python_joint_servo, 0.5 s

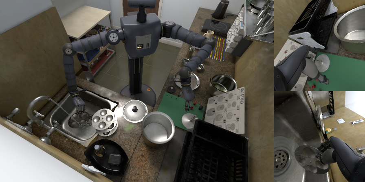R joints 32 86 -98 75 64 47 -15, 394 -602 -3, 59 -24 -77, 70 63 34, 0, tips 16 42 123, 21 54 125, 4 51 125, -12 50 121, -27 57 108. L joints 92 38 -99 98 55 -69 74, 620 149 204, 0 0 -100, -100 -8 0, 96, tips 15 12 123, 24 -106 124, 6 -106 126, -10 -40 66, -22 -39 60. Torso joints 771. Base. Camera 1012 -303 1028, -56 16 -81, 26 96 1
right.servo_j([0.555, 1.503, -1.712, 1.313, 1.124, 0.815, -0.266])
right.gripper.move(0.000)
right.move_thumb(0.016, 0.042, 0.123)
right.move_index(0.021, 0.054, 0.125)
right.move_middle(0.004, 0.051, 0.125)
right.move_ring(-0.012, 0.050, 0.121)
right.move_little(-0.027, 0.057, 0.108)
left.servo_j([1.614, 0.658, -1.727, 1.707, 0.964, -1.198, 1.288])
left.gripper.move(0.096)
left.move_thumb(0.015, 0.012, 0.123)
left.move_index(0.024, -0.106, 0.124)
left.move_middle(0.006, -0.106, 0.126)
left.move_ring(-0.010, -0.040, 0.066)
left.move_little(-0.022, -0.039, 0.060)
torso.move(0.771)
base.move(0.000, 0.000, 0.000)

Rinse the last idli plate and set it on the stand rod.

right.servo_j([0.590, 1.529, -1.684, 1.397, 1.020, 0.711, -0.329])
right.move_thumb(0.022, 0.081, 0.098)
right.move_index(0.019, 0.030, 0.112)
right.move_middle(0.005, 0.039, 0.119)
right.move_ring(-0.012, 0.046, 0.118)
right.move_little(-0.027, 0.058, 0.108)
left.servo_j([1.624, 0.666, -1.722, 1.642, 1.087, -1.162, 1.079])
left.gripper.move(0.090)
left.move_thumb(0.015, 0.002, 0.124)
left.move_index(0.024, -0.096, 0.125)
left.move_middle(0.006, -0.096, 0.125)
